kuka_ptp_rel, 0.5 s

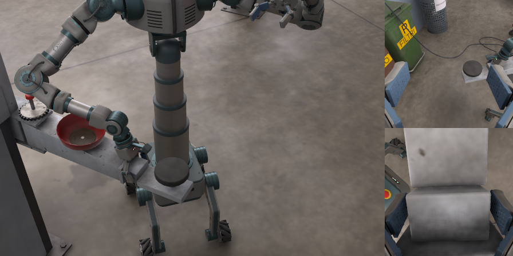R joints 32 57 -71 115 -137 56 14, 371 -204 759, 23 25 -94, 73 -69 0, 96. L joints 16 65 28 139 -73 65 -7, 360 232 1288, 57 -76 -31, -82 -56 -12, 96. Torso joints 416. Camera 1525 -333 1985, -72 20 -66, 28 96 0

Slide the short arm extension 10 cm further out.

R: PTP_REL {A1 -0.04, A2 0.01, A3 -0.02, A4 -0.20, A5 0.17, A6 -0.13, A7 -0.24}
R: GRIP(41.7)
